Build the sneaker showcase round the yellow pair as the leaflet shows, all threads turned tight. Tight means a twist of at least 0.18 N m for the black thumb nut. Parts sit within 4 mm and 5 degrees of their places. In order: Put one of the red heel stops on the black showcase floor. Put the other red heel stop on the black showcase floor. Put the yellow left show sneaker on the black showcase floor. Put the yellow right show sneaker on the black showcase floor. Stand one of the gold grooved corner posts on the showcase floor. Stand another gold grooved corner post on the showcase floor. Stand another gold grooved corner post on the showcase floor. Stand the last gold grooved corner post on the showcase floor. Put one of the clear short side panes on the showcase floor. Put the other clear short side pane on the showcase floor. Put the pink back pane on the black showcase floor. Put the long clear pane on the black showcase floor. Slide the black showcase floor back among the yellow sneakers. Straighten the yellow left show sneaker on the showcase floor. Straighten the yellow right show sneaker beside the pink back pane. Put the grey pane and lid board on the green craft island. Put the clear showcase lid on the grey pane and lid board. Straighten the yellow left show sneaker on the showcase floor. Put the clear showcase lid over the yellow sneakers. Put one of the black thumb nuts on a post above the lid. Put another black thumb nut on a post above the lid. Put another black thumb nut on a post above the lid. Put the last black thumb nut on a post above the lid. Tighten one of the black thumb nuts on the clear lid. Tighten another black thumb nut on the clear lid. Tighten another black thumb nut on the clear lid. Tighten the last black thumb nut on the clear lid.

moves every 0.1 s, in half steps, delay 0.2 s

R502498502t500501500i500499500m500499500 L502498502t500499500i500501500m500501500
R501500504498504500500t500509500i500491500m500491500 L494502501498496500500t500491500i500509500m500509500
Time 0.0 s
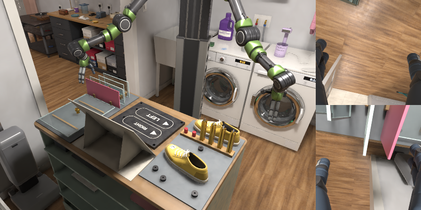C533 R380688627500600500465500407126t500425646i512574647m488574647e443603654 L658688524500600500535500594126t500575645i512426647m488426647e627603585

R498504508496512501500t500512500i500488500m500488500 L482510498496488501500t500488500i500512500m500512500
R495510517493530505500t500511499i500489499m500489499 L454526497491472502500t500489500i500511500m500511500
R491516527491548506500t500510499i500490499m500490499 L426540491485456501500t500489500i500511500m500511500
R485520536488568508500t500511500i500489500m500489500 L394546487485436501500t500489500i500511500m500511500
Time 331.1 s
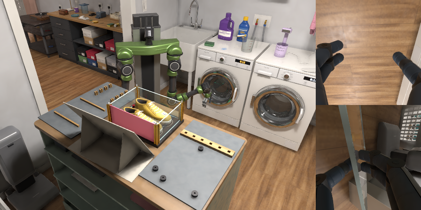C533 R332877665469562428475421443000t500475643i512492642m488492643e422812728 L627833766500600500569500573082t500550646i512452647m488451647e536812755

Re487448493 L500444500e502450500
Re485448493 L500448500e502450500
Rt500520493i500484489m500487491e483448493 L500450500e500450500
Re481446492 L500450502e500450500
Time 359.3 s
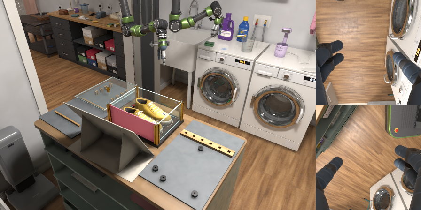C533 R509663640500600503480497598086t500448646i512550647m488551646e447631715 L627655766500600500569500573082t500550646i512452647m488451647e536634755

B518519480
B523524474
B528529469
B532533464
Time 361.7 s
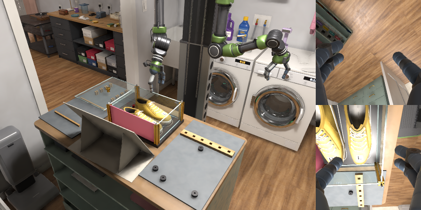C533 R499663550502600503552496585086t500448646i512550647m488551646e504631647 L671656562500600500600500507082t500550646i512452647m488451647e596634617

B506507492
hold
hold
hold
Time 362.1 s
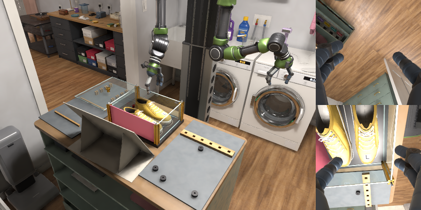C533 R496663545502600503555496583086t500448646i512550647m488551646e506631642 L669655550500600500600500503082t500550646i512452647m488451647e596634607

R500498502
hold
hold
hold
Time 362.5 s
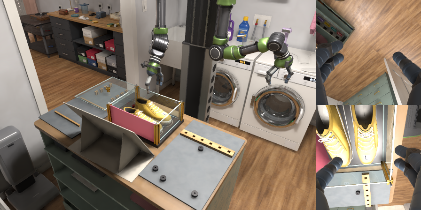C533 R496663546502600503556496583086t500448646i512550647m488551646e506631642 L669655551500600500600500503082t500550646i512452647m488451647e596634607

hold
hold
R495510507502500498500
R490528508507500495500
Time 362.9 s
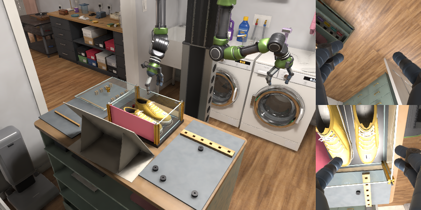C533 R496663545502600503556496583086t500448646i512550647m488551646e506631641 L669655550500600500600500503082t500550646i512452647m488451647e597634607

R486554509512502492500
R482576511515502489500
R484592511512502490500
R490598510
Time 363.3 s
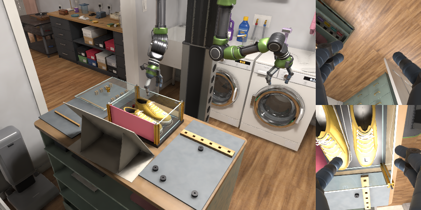C533 R495667546504600507556492583086t500448646i512550647m488551646e505631641 L669655550500600500600500503082t500550646i512452647m488451647e597634607

R496598507502502498500
R499596506
R499592504500500500500
R500586502
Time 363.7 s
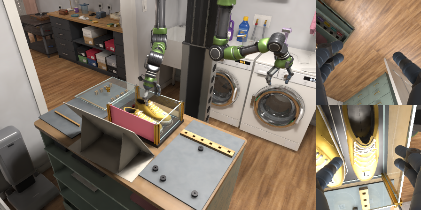C533 R493684548509599513556484581086t500448646i512550647m488551646e504631641 L669655550500600500600500503082t500550646i512452647m488451647e597634607

R500566502
R500546502
R500524502
hold
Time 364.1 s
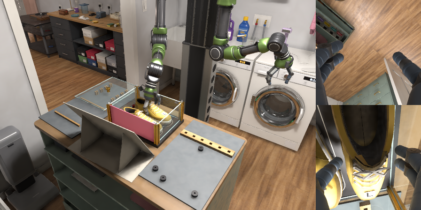C533 R493699548509599513556484581086t500448646i512550647m488551646e504630640 L669655550500600500600500503082t500550646i512452647m488451647e597634607

hold
hold
Rt500504500i500497500m500495501
Rt500512500i500489500m500487501
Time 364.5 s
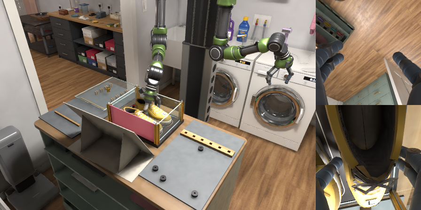C533 R493703548509599513556484581086t500448646i512550647m488551646e504630640 L669655550500600500600500503082t500550646i512452647m488451647e597634607

Rt500512500m500488500
Rt500499500i500489500m500489500
Rt500504500i500499500m500497500
Rt500513499i500494499m500492499
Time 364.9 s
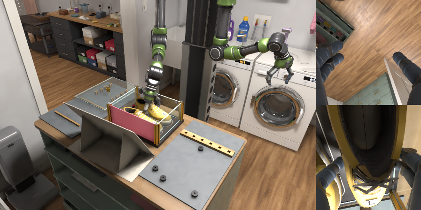C533 R493703548509599513556484581073t500454646i512544647m488544647e504630640 L669655550500600500600500503082t500550646i512452647m488451647e597634607

Rt500523497i500490498m500488498
Rt500522497i500487498m500486498
Rt500522497i500484498m500482498
Rt500521497i500483498m500481498
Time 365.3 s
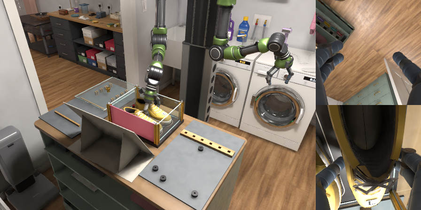C533 R493703548509599513556484581069t500456645i512542647m488543647e504630640 L669655550500600500600500503082t500550646i512452647m488451647e597634607

hold
hold
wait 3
Rt500521496i500484498m500483497
hold
